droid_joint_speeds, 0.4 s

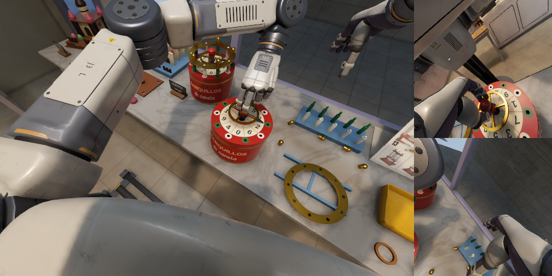R joints 85 44 -56 103 62 -98 48, 589 -208 311, 0 0 -100, 100 0 0, 96, tips 15 -12 123, 21 106 124, 4 106 125, -13 107 122, -28 104 102. L joints 98 4 -96 64 132 -114 -124, 479 -2 208, -5 1 -100, 99 -16 -5, 24, tips 15 -26 124, 25 -64 125, 6 -66 126, -10 -43 56, -22 -42 51. Torso joints 633. Camera 118 18 551, 53 14 -84, 26 -97 0

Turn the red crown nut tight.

[0.00, 0.00, 0.00, 0.00, 0.00, 0.00, 0.00, 0.00, 0.000, 0.000, 0.000, 0.000, 0.000, 0.000, 0.000, 0.000, 0.000, 0.000, 0.000, 0.000, 0.000, 0.000, 0.000, 0.04, 0.62, -0.04, 0.60, 0.29, 1.17, 1.52, 0.64, 0.000, 0.008, 0.000, -0.001, -0.021, 0.000, 0.000, -0.014, 0.000, 0.000, 0.003, 0.010, 0.002, 0.005, 0.013, -0.001]
